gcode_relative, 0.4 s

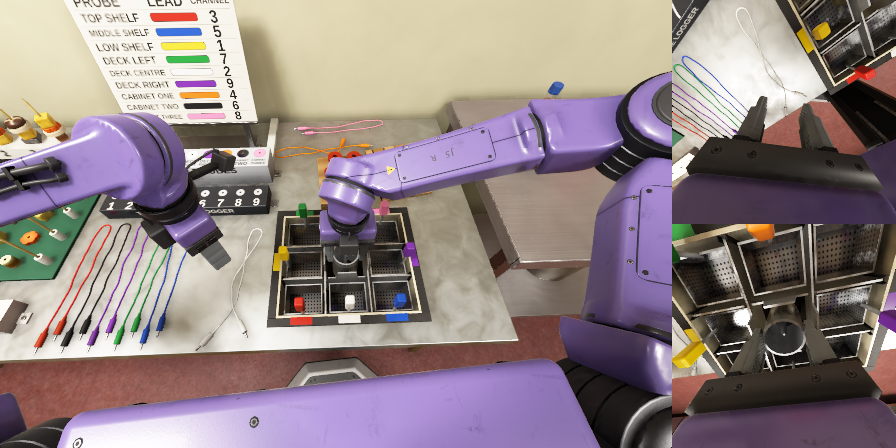R 371 -53 115, 0 0 -100, -6 -100 0, 54. L 349 179 217, -1 0 -100, -78 -62 1, 46. Base. Head -6 57. Camera 120 -7 622, 54 -5 -84, -10 -100 0

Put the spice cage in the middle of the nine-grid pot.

T1 G91 G1 X0.4 Y-0.8 Z-17.9 A0.0 B0.0 C0.0 S43.9
